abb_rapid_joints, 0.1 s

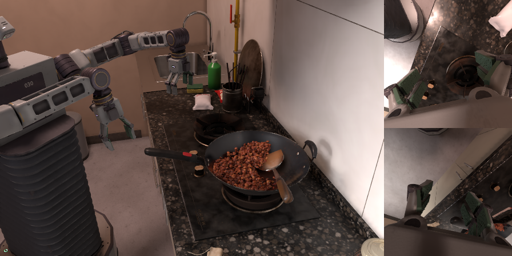R joints 102 17 -87 98 -89 88 -79, 520 78 214, 21 8 -97, 33 93 14, 75. L joints 138 86 -122 104 96 -104 17, 468 524 222, 0 0 -100, 0 100 0, 112. Torso joints 261. Camera 1324 -643 867, -49 71 -51, 84 55 -3
T_ROB_R: MoveAbsJ [102.3,17.3,-87.2,98.1,-89.0,88.3,-78.8], vmax, fine, tool0;
T_ROB_R: g_MoveTo 74.9;
T_ROB_L: MoveAbsJ [137.6,86.4,-121.8,103.7,96.4,-104.5,17.3], vmax, fine, tool0;
T_ROB_L: g_MoveTo 112.0;
Set_torso [260.6];

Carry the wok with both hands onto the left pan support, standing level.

T_ROB_R: MoveAbsJ [104.0,16.2,-89.1,101.3,-97.8,84.7,-59.1], vmax, fine, tool0;
T_ROB_L: MoveAbsJ [137.5,86.4,-121.9,103.7,96.4,-104.4,17.3], vmax, fine, tool0;
